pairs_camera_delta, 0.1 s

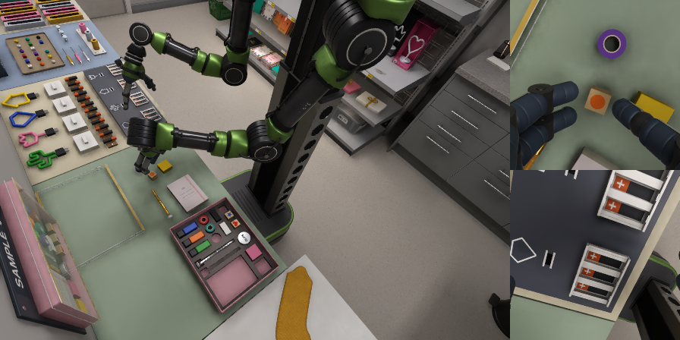R -463 -295 1080, -16 57 80, 44 -69 58, 126, tips 0 -75 146, 12 74 147, -12 74 147. L -370 -18 943, -41 56 72, 37 -62 69, 27, tips 0 23 145, 12 -22 147, -12 -22 147. Base. Camera 1730, 16 -57 -80

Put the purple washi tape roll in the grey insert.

R: position x=+0 y=+0 z=+0 rotation rx=+0.0 ry=+0.1 rz=+0.0 thumb thumb_x=+0 thumb_y=+0 thumb_z=+0 index index_x=+0 index_y=+0 index_z=+0 middle middle_x=+0 middle_y=+0 middle_z=+0 | L: position x=-42 y=-16 z=+16 rotation rx=+5.2 ry=+5.6 rz=-15.3 grip=-1 thumb thumb_x=+0 thumb_y=+0 thumb_z=+0 index index_x=+0 index_y=+0 index_z=+0 middle middle_x=+0 middle_y=+0 middle_z=+0
